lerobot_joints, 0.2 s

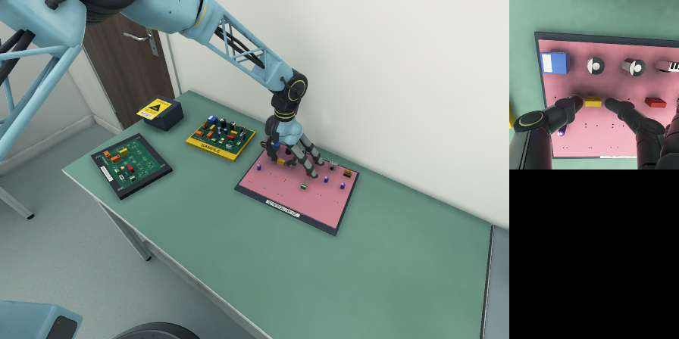R joints 18 60 -27 80 29 46 62, 708 -455 39, -2 -4 -100, -43 -90 4, 33, tips 0 -29 176, 30 124 157, 0 27 178, -30 124 157. Torso joints 561. Camera 96 -399 674, 66 4 -75, 7 -100 1
{"j1.pos": 17.8, "j2.pos": 59.9, "j3.pos": -27.1, "j4.pos": 80.0, "j5.pos": 29.1, "j6.pos": 46.5, "j7.pos": 62.3, "grip.pos": 22, "thumb_x.pos": 0.0, "thumb_y.pos": -29.4, "thumb_z.pos": 175.9, "index_x.pos": 30.3, "index_y.pos": 124.4, "index_z.pos": 157.2, "middle_x.pos": 0.0, "middle_y.pos": 27.0, "middle_z.pos": 178.1, "ring_x.pos": -30.3, "ring_y.pos": 124.5, "ring_z.pos": 156.9, "t1.pos": 560.9}

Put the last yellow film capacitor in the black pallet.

{"j1.pos": 17.8, "j2.pos": 59.9, "j3.pos": -27.1, "j4.pos": 80.0, "j5.pos": 29.2, "j6.pos": 46.3, "j7.pos": 62.2, "grip.pos": 21, "thumb_x.pos": 0.0, "thumb_y.pos": -28.4, "thumb_z.pos": 175.9, "index_x.pos": 30.3, "index_y.pos": 124.3, "index_z.pos": 157.2, "middle_x.pos": 0.0, "middle_y.pos": 26.0, "middle_z.pos": 178.1, "ring_x.pos": -30.3, "ring_y.pos": 124.0, "ring_z.pos": 157.5, "t1.pos": 560.9}
